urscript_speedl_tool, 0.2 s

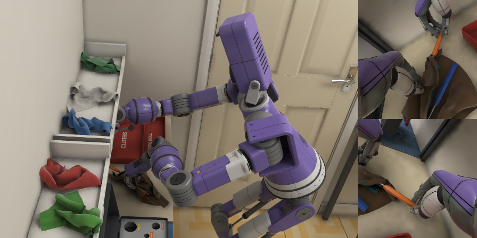R -205 1252 1346, 0 100 0, -50 0 -87, 7, tips 15 35 125, 22 57 126, 4 57 126, -13 52 122. L -71 1262 1248, 0 100 0, 97 0 23, 0, tips 15 -37 126, 21 -53 126, 4 -50 127, -13 -47 122. Base. Camera 1305, 6 59 80, 100 -9 0

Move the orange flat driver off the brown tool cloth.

speedl(in_tool([-0.001, -0.008, 0.021, 0.00, 0.00, -0.09]), a=5) # right
rq_move(255) # right
set_thumb([0.000, 0.000, 0.000]) # right
set_index([0.000, 0.000, 0.000]) # right
set_middle([0.000, 0.000, 0.000]) # right
set_ring([0.000, 0.000, 0.000]) # right
speedl(in_tool([-0.010, -0.006, -0.031, 0.00, 0.00, 0.00]), a=5) # left
rq_move(255) # left
set_thumb([0.000, 0.000, 0.000]) # left
set_index([0.000, 0.000, 0.000]) # left
set_middle([0.000, 0.000, 0.000]) # left
set_ring([0.000, 0.000, 0.000]) # left
set_base([0.000, 0.000, 0.00])
